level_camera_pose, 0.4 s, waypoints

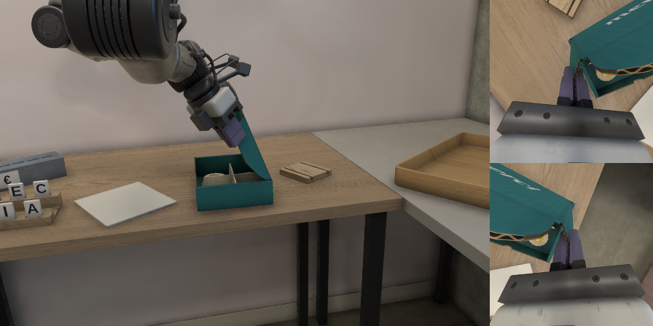R -30 218 818, 49 85 20, 65 -20 -74, 2. L -61 217 1062, 52 85 -7, -48 22 -85, 2. Base. Camera 1181, -1 32 95, 100 4 0
R493554454549585520565480426002 L485554516552585493452522415002 B500500500

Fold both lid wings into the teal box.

R490555458553584513536491407000 L483555512554584501487510401000
